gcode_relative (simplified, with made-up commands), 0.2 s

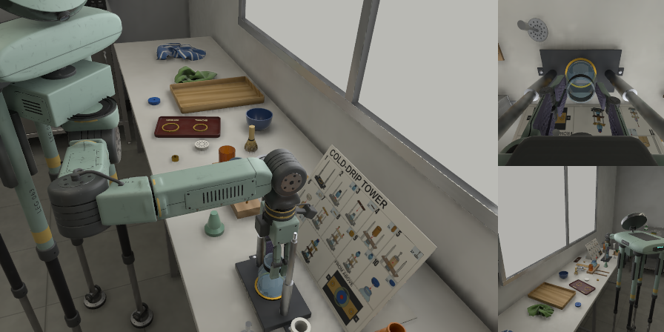R 739 -47 110, 0 0 -100, -70 72 0, 51. Base. Camera 903 -628 785, -31 76 -57, 92 40 4

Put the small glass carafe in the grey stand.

G91 G1 X0.0 Y0.0 Z0.0 A0.0 B0.0 C0.0 S58.1
